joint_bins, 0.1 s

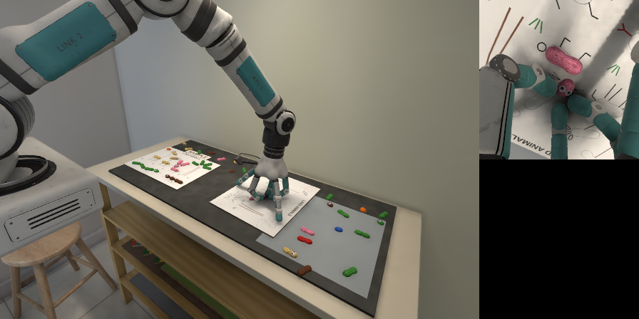R joints 26 48 90 0 47 -2, 570 -247 17, -8 4 -100, 92 -39 -9, 18, tips 0 -17 133, 106 -35 135, 10 14 133, -9 13 132, -107 -35 134. Torso joints 669. Base. Camera -5 -543 453, 74 52 -43, 58 -81 3

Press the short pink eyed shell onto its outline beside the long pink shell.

128 128 128 128 128 128 32 128 128 128 128 128 128 128 128 128 128 128 128 128 128 128 128 128 128 128
